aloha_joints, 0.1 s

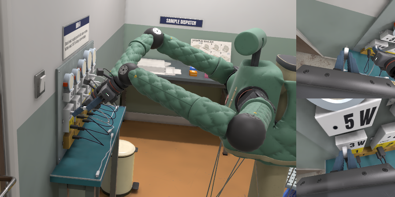R joints 114 -2 -114 83 66 -66 -84, 888 266 976, 74 -1 -67, -1 -100 0, 12. L joints 126 72 -112 116 72 -64 -132, 786 444 1086, 71 0 -71, 0 -100 0, 12. Torso joints 523. Base. Camera 524 1734 1591, 3 -94 -33, -100 -6 8
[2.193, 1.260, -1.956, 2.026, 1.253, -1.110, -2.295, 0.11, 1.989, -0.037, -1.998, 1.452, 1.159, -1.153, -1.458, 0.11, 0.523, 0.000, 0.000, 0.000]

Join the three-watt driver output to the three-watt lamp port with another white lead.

[2.193, 1.260, -1.956, 2.027, 1.253, -1.111, -2.296, 0.00, 1.987, -0.037, -1.997, 1.451, 1.162, -1.152, -1.461, 0.25, 0.523, 0.000, 0.000, 0.000]
